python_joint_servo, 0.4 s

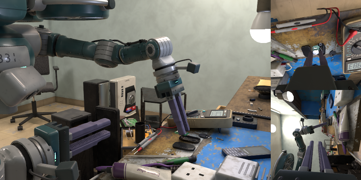R joints 57 32 -64 56 158 -63 172, 448 -31 107, 14 99 0, -5 1 -100, 14. L joints 76 26 -62 53 60 -81 -160, 533 215 40, 35 -2 -94, 5 100 0, 19. Torso joints 407. Camera 731 -412 290, -47 85 -22, 87 48 0
right.servo_j([0.986, 0.562, -1.110, 0.971, 2.759, -1.105, 2.997])
right.gripper.move(0.014)
left.servo_j([1.334, 0.447, -1.077, 0.931, 1.046, -1.409, -2.800])
left.gripper.move(0.019)
torso.move(0.407)

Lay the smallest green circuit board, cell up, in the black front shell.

right.servo_j([0.987, 0.560, -1.110, 0.968, 2.759, -1.107, 2.997])
left.servo_j([1.366, 0.352, -1.071, 0.633, 1.050, -1.302, -2.975])
left.gripper.move(0.011)
